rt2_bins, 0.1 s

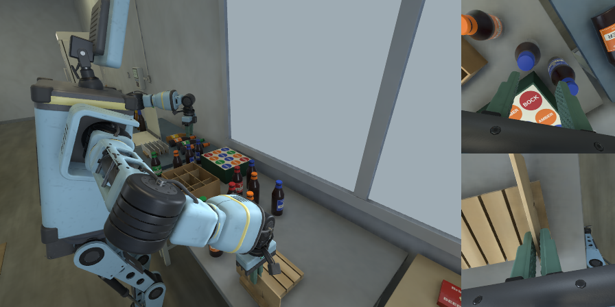R 278 -575 838, -1 -1 -100, -100 -1 1, 8. L 528 298 996, -5 7 -100, 76 65 1, 47. Base. Camera -25 -883 1444, 54 73 -42, 80 -60 -3

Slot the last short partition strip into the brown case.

0 128 128 128 128 128 128 240 128 128 128 128 128 128 146 128 128 128
